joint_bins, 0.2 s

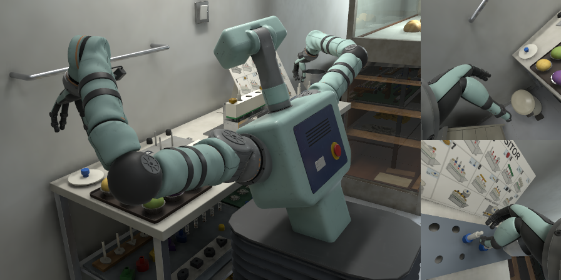R joints 86 125 -78 67 134 -65 14, 421 -741 147, 0 0 -100, 85 -53 0, 27, tips 12 20 104, 20 59 105, 5 60 105. L joints 132 123 -69 116 140 -114 67, 419 420 273, 0 0 -100, -100 -9 0, 81, tips 13 10 103, 18 -89 104, 3 -90 105. Torso joints 91. Base. Camera -380 952 592, 57 -74 -37, -80 -60 -4

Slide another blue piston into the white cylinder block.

127 128 121 132 128 137 125 87 128 128 128 128 128 128 128 128 128 128 128 128 128 128 128 128 255 128 128 128 128 128 128 128 128 128 128 128 128 128
